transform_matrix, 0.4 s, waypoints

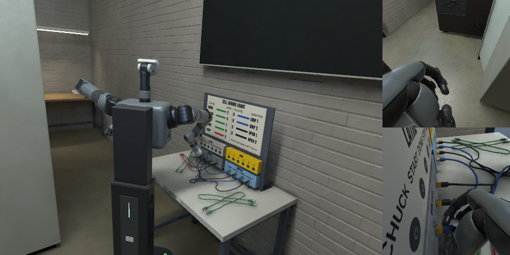R 568 -301 47, 42 -44 -79, -87 -43 -21, 0, tips 13 35 108, 25 56 111, 6 45 63, -14 43 57. L 371 417 225, 23 44 -86, 97 -4 24, 8, tips 17 -29 107, 25 -64 108, 6 -43 74, -13 -40 67. Base. Camera -1197 -507 807, 94 18 -27, 20 -98 6
right matrix: 0.249 -0.875 0.416 0.568 -0.783 -0.434 -0.445 -0.301 0.570 -0.215 -0.793 0.047; gripper: 0.000; thumb: 0.013 0.035 0.108; index: 0.025 0.056 0.111; middle: 0.006 0.045 0.063; ring: -0.014 0.043 0.057
left matrix: -0.070 0.970 0.235 0.371 0.895 -0.043 0.444 0.417 0.440 0.241 -0.865 0.225; gripper: 0.008; thumb: 0.017 -0.029 0.107; index: 0.025 -0.064 0.108; middle: 0.006 -0.043 0.074; ring: -0.013 -0.040 0.067
base: 0.000 0.000 0.000

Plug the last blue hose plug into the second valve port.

right matrix: 0.246 -0.871 0.426 0.568 -0.780 -0.438 -0.446 -0.301 0.575 -0.223 -0.787 0.047; thumb: 0.020 0.054 0.096; index: 0.023 0.035 0.095; middle: 0.006 0.045 0.064; ring: -0.013 0.043 0.056
left matrix: -0.067 0.969 0.239 0.372 0.896 -0.047 0.441 0.418 0.439 0.244 -0.865 0.223; thumb: 0.017 -0.029 0.108; index: 0.026 -0.063 0.108; middle: 0.006 -0.043 0.075
